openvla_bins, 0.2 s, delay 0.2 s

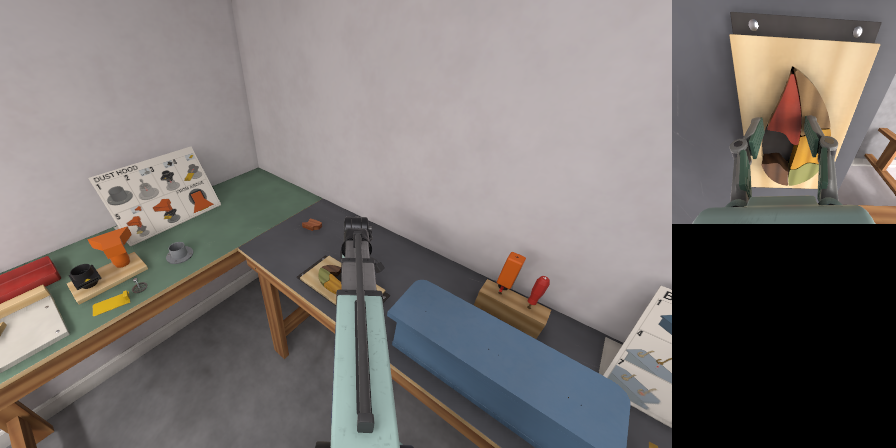R 60 196 1044, 0 80 59, -59 48 -65, 53. Base. Camera 822, 0 -80 -60

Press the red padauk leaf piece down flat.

128 123 125 128 128 128 158 128 128 128
